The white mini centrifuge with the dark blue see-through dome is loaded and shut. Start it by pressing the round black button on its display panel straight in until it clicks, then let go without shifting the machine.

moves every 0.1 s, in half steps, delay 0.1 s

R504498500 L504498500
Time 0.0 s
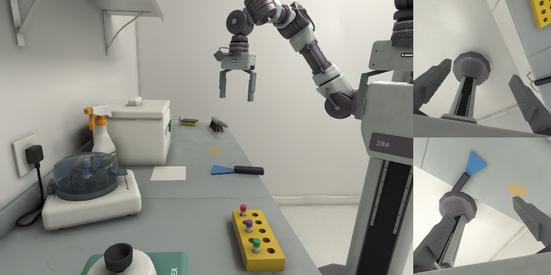C516 R524526465500600500425500566104e576457499 L589523370500600500425500566104e659456396

R504502500 L504504500
R504514500e496518494 L504516502e494520499
R502532501e496536494 L504532502e494538499
R502546501e495548497 L503546499e494550499
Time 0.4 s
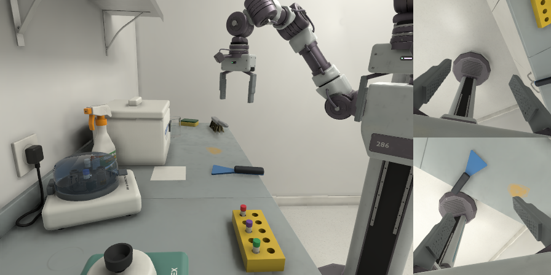C516 R524528465500600500425500566104e576458499 L589526370500600500425500566104e659457395

R503552499e492550503 L503552499e496550496
R504548500e495548502 L503550499e495548497
R504544500e496546498 L504546502e495548497
R504540500e498544495 L504540500e496548500
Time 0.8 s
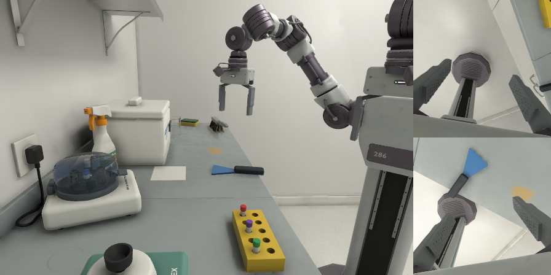C516 R524539465500600500425500566104e575468500 L589536370500600500425500566104e659466395

R504542500e496546496 L504542500e494548499
R504540502e496544494 L504540500e496548500
R502540501e498544495 L504540502e494548499
R502532501e501540489 L504532502e495546502
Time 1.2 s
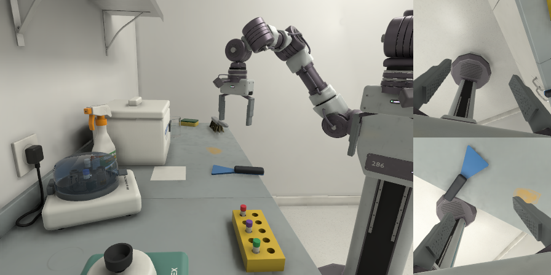C516 R524547465501600500425500566104e575477500 L589545370500600500425500566104e659475395

R504518500e503530486 L503520499e494536504
L503506499e495520502
hold
hold
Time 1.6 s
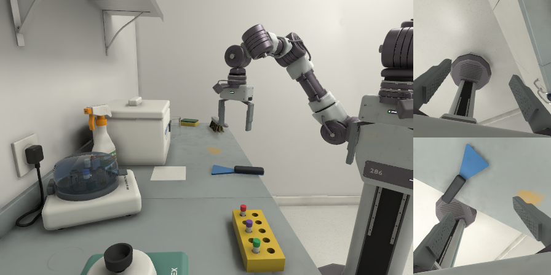C516 R524551465500600500425500566104e576482498 L589548370500600500425500566104e659481396

hold
hold
R482506482495502506460e492506498
R461510462488506514460e486512502
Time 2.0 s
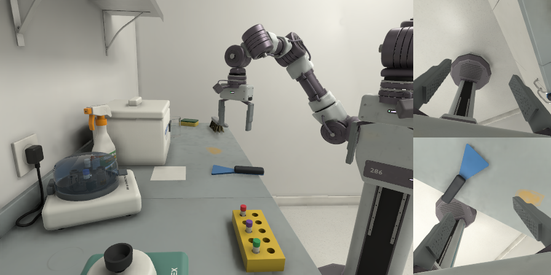C516 R524551465500600500425500566104e576482498 L589548370500600500425500566104e659481396

R437518444483508521460e472524506
R420520431479510525460e458536508
R411522424475510528460e449544508
R408522420474512530460e450546506
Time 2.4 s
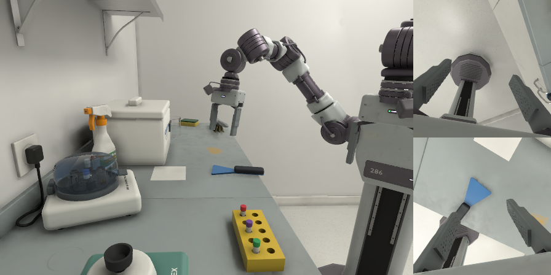C516 R511555453486598488429498570077e572486499 L589548370500600500425500566104e659481396

R410520421474512530460e453544499
R410518421475512532460
R407516422475512532460
R409516423473512531460
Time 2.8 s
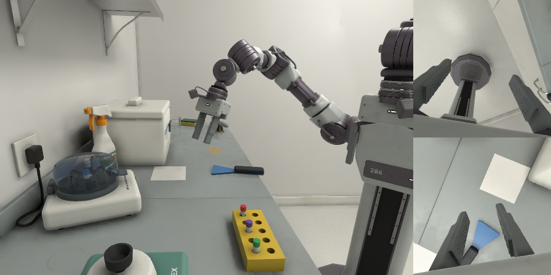C516 R492559437466590475435497576041e563494499 L589548370500600500425500566104e659481396

R409516423474510530463
R412514425474510530500
R415512428476510530500
R422512436478510527500
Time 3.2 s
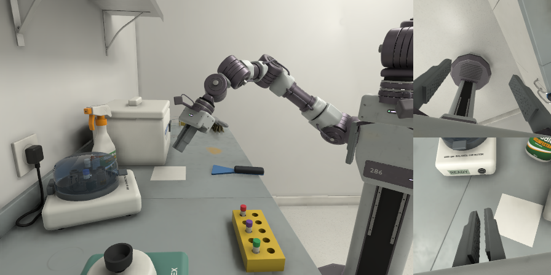C516 R474563422448577464441498581005e555502494 L589548370500600500425500566104e659481396

R438508449480508521500
R458504463486506515500
R479500480493504510500
hold
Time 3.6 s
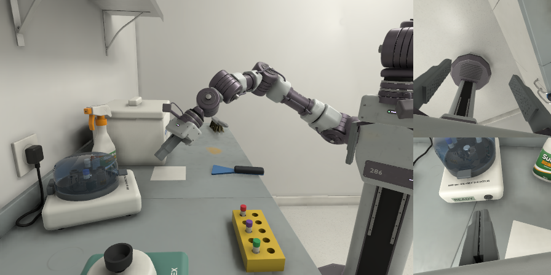C516 R462565412437566459446500584000e551509488 L589548370500600500425500566104e659481396

R502496501498500504500
R504496502
hold
hold
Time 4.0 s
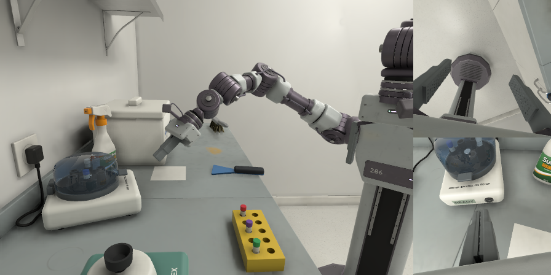C516 R462565412435564458446500584000e550510488 L589548370500600500425500566104e659481396

hold
R504496500
R506494501
hold
R504496500
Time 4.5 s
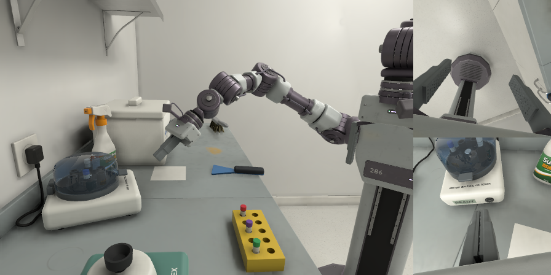C516 R462565412435564458446500584000e550510488 L589548370500600500425500566104e659481396

hold
hold
R498514499
R495530497
R488548496
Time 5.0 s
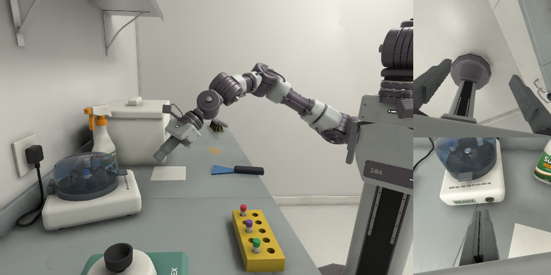C516 R462567412436564458446500584000e550510488 L589548370500600500425500566104e659481396

R484552492500500500500
R479556492
R479550489
R479538489500500500500
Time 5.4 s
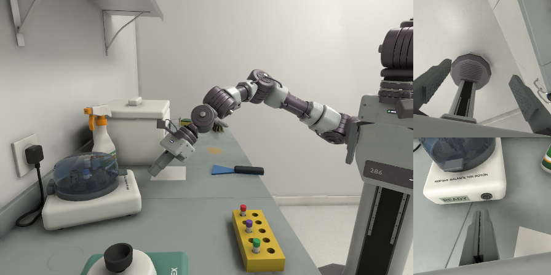C516 R457578410436564459446500584000e547516485 L589548370500600500425500566104e659481396

R479524489
R479508492
R483500494
R487496494
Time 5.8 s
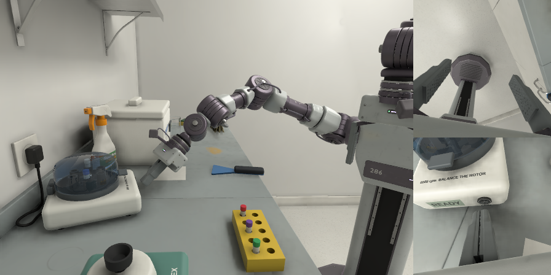C516 R452583408436565459446500584000e545521479 L589548370500600500425500566104e659481396

R491496496
R493498496
R496496498
hold
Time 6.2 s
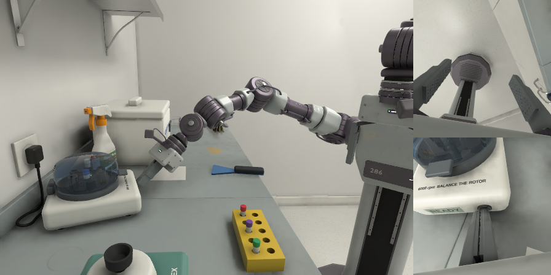C516 R450583407436565459446500584000e544522476 L589548370500600500425500566104e659481396

hold
hold
hold
hold
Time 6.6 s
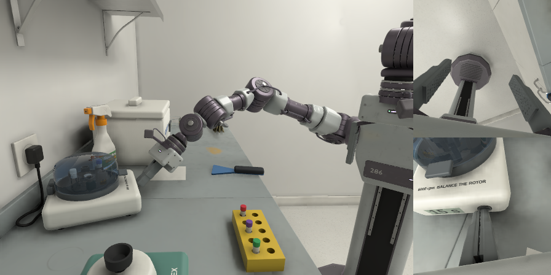C516 R450583407436565459446500584000e544522476 L589548370500600500425500566104e659481396

hold
hold
R508496502
R515496505
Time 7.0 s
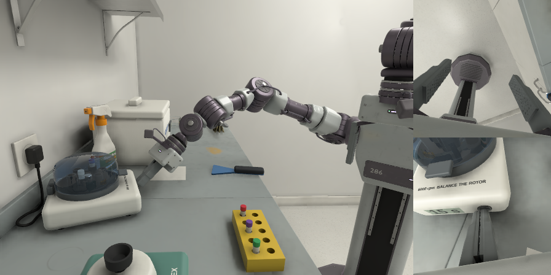C516 R450583407436565459446500584000e544522476 L589548370500600500425500566104e659481396

R524492510
R533488514500502500540
R541472516500500500540
R546456516500500500540
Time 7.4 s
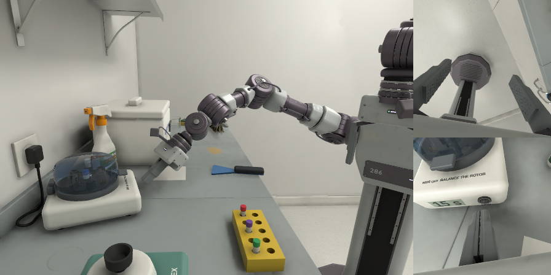C516 R455581409436565459446500584002e545520480 L589548370500600500425500566104e659481396

R547442521500500500540
R550434521500500500540
R548430520500500500540
R545428518500500500540
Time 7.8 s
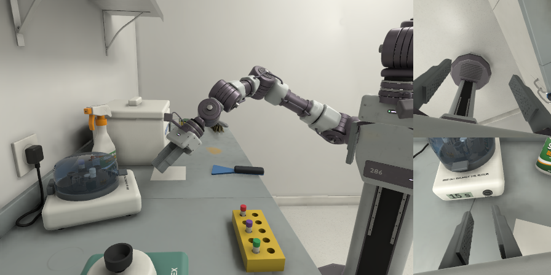C516 R464570413435564459446500584036e549513489 L589548370500600500425500566104e659481396

R539432515501500498540
R536438513501500498540
R529450510500500500540
R521464506500500500537
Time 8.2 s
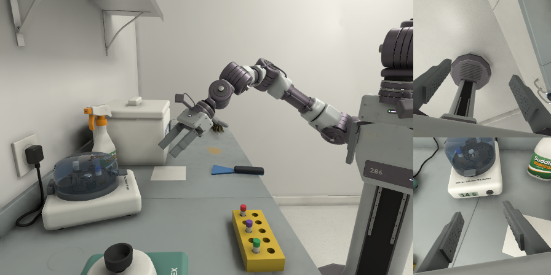C516 R471557416436564459446500584072e553506495 L589548370500600500425500566104e659481396

R512480504
hold
hold
hold
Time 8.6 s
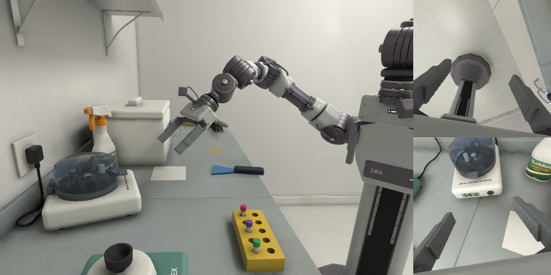C516 R473554417436565459446500584103e555503497 L589548370500600500425500566104e659481396

hold
hold
hold
hold
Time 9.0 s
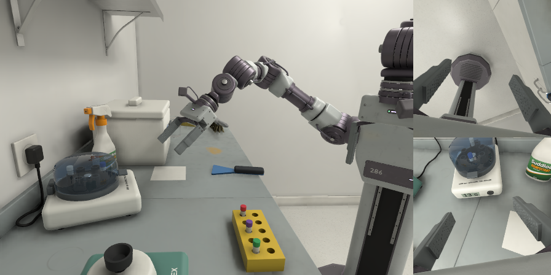C516 R473554417436565459446500584104e555503497 L589548370500600500425500566104e659481396

hold
hold
hold
hold
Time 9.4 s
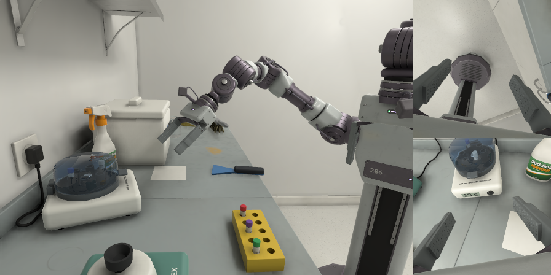C516 R473554416436565459446500584104e555503497 L589548370500600500425500566104e659481396

hold
hold
hold
hold
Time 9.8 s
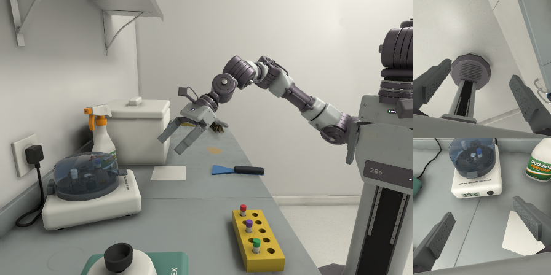C516 R473554416436565459446500584104e555503497 L589548370500600500425500566104e659481396

hold
hold
hold
hold
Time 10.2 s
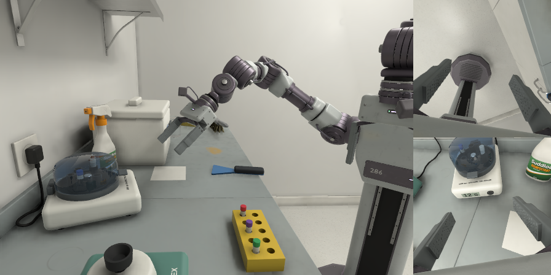C516 R473554416436565459446500584104e555503497 L589548370500600500425500566104e659481396

hold
hold
hold
hold
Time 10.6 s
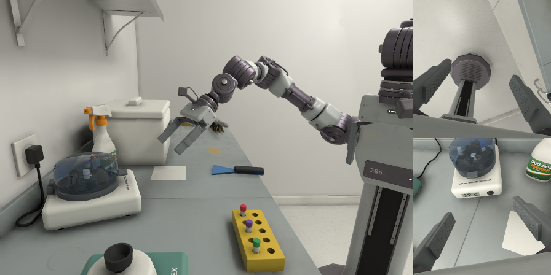C516 R473554417436565459446500584104e555503497 L589548370500600500425500566104e659481396

done
